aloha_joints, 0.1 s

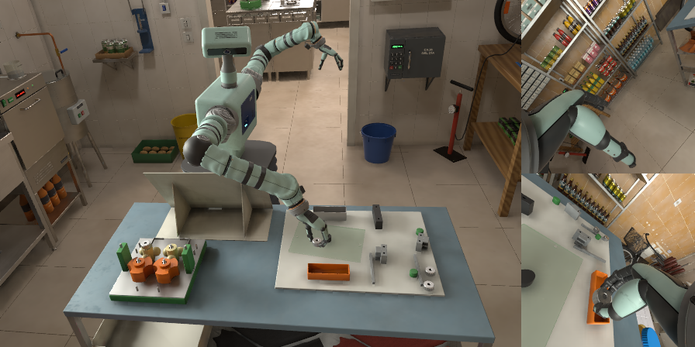R joints 63 103 -84 104 -128 42 -130, 454 -521 106, 0 0 -100, 93 -38 0, 22, tips 13 22 104, 20 57 105, 5 57 105. L joints -30 92 61 111 123 -95 46, 360 471 330, 0 0 -100, -100 0 0, 81, tips 13 10 103, 18 -89 104, 3 -89 105. Torso joints 302. Base. Camera 633 -1528 1003, -27 80 -53, 96 27 -9
[-0.524, 1.603, 1.071, 1.944, 2.146, -1.655, 0.799, 1.00, 0.013, 0.010, 0.103, 0.018, -0.089, 0.104, 0.003, -0.089, 0.105, 1.107, 1.791, -1.465, 1.814, -2.228, 0.733, -2.277, 0.28, 0.013, 0.022, 0.104, 0.020, 0.057, 0.105, 0.005, 0.057, 0.105, 0.302, 0.000, 0.000, 0.000]

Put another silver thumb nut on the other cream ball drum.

[-0.524, 1.605, 1.069, 1.943, 2.145, -1.653, 0.798, 1.00, 0.013, 0.010, 0.103, 0.018, -0.089, 0.104, 0.003, -0.089, 0.105, 1.107, 1.789, -1.465, 1.811, -2.227, 0.732, -2.278, 0.09, 0.014, 0.033, 0.102, 0.019, 0.051, 0.104, 0.005, 0.052, 0.103, 0.302, -0.061, -0.008, -0.002]
